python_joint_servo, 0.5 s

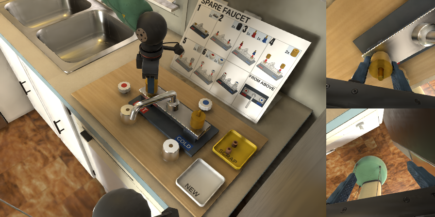R joints -8 27 -11 132 28 -115 29, 468 -276 981, 0 0 -100, 0 -100 0, 110. L joints 88 33 -118 99 -97 62 -146, 747 118 1013, 0 0 -100, -56 -83 0, 43. Torso joints 946. Base. Camera 451 -398 1575, 37 54 -75, 85 -53 3
right.servo_j([-0.132, 0.479, -0.199, 2.299, 0.481, -2.002, 0.502])
right.gripper.move(0.110)
left.servo_j([1.543, 0.581, -2.057, 1.735, -1.694, 1.078, -2.543])
left.gripper.move(0.043)
torso.move(0.946)
base.move(0.000, 0.000, 0.000)

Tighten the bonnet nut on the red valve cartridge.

left.servo_j([1.545, 0.579, -2.057, 1.733, -1.690, 1.079, -2.604])
left.gripper.move(0.060)
